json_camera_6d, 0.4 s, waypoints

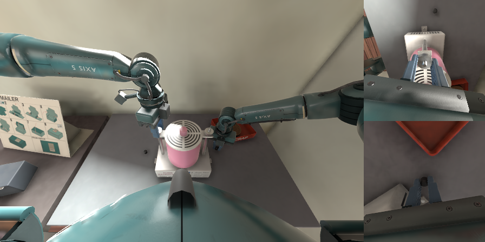R 175 131 604, 1 70 71, 94 24 -25, 16. L -81 32 421, 0 70 71, 27 -69 67, 28. Base. Head 0 46. Camera 557, 0 -70 -72
{"right": {"position": [0.175, 0.131, 0.604], "rotation": [0.349, -0.671, 0.655, 0.937, 0.245, -0.249], "gripper": 0.016}, "left": {"position": [-0.081, 0.032, 0.421], "rotation": [-0.963, -0.193, 0.189, 0.270, -0.688, 0.673], "gripper": 0.028}, "base": [0.000, 0.000, 0.000], "head": [0.000, 0.801]}

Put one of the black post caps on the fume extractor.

{"right": {"position": [0.197, 0.083, 0.541], "rotation": [0.262, -0.688, 0.677, 0.965, 0.183, -0.188], "gripper": 0.000}, "left": {"position": [-0.082, 0.032, 0.422], "rotation": [-0.363, -0.668, 0.650, 0.932, -0.257, 0.256], "gripper": 0.001}, "base": [0.000, 0.000, 0.000], "head": [0.000, 0.801]}
